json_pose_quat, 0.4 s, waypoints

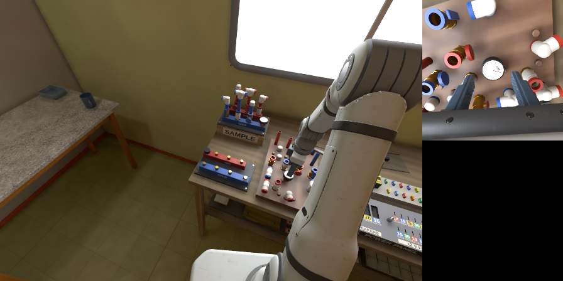R 507 -145 82, 0 0 -100, -89 46 0, 56. Base. Camera 4 156 743, 69 5 -72, 8 -100 0
{"arm": {"position": [0.507, -0.145, 0.082], "rotation": [0.000, -0.519, 0.855, 0.002], "gripper": 0.056}, "base": [0.000, 0.000, 0.000]}

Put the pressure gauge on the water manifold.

{"arm": {"position": [0.506, -0.143, 0.032]}}
